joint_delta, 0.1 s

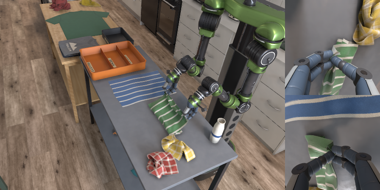R joints -34 -1 134 -26 -86 -156, 454 -46 102, 23 0 -97, -97 -1 -23, 0, tips 0 -5 141, 12 7 145, -12 6 144. L joints -8 -8 141 -12 -81 -167, 458 196 101, 23 0 -97, 96 15 22, 0, tips 0 5 142, 12 -7 145, -12 -6 145. Torso joints 571. Base. Camera 1150 924 1083, -35 -67 -65, -90 42 5

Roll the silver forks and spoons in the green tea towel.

R488479506495500515500t500517490i500482491m500485492 L494468511495515508500t500480487i500519490m500516492 B500500500
